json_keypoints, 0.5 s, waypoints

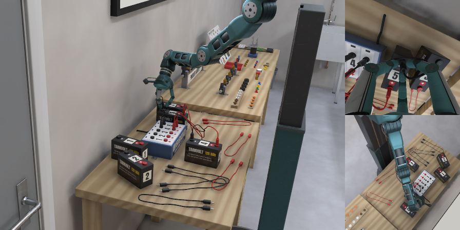R 514 -194 131, 0 0 -100, -15 -99 0, 23, tips 0 -20 153, 17 10 152, -18 10 153. Base. Camera -56 1632 888, 25 -89 -39, -95 -30 6
{"arm": {"points": [513.5, -193.3, 250.9, 516.9, -172.2, 130.8, 510.2, -215.0, 130.9], "thumb": [0.0, -19.9, 152.7], "index": [16.9, 9.8, 152.0], "middle": [-17.7, 10.2, 152.5]}, "base": [0.0, 0.0, 0.000]}

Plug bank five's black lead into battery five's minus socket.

{"arm": {"points": [512.7, -193.6, 271.9, 516.1, -171.6, 151.8, 509.2, -216.0, 151.9], "thumb": [0.0, -20.6, 152.9], "index": [19.1, 11.7, 152.3], "middle": [-16.7, 10.2, 152.5]}, "base": [-0.1, 0.0, 0.000]}
